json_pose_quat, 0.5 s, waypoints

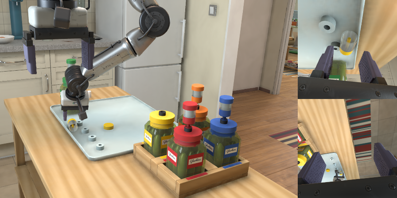R 518 10 1190, 0 0 -100, 0 -100 0, 94. L -1 180 872, -41 3 -91, -20 -98 6, 51. Base. Camera 1127 -144 1330, -82 47 -32, 49 87 4
{"right": {"position": [0.518, 0.010, 1.190], "rotation": [0.000, 1.000, 0.000, 0.000], "gripper": 0.094}, "left": {"position": [-0.001, 0.180, 0.872], "rotation": [0.007, 0.972, -0.106, -0.209], "gripper": 0.051}, "base": [0.000, 0.000, 0.000]}

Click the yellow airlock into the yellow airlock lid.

{"left": {"position": [-0.019, 0.182, 0.836], "rotation": [0.057, 0.969, -0.112, -0.212], "gripper": 0.011}}
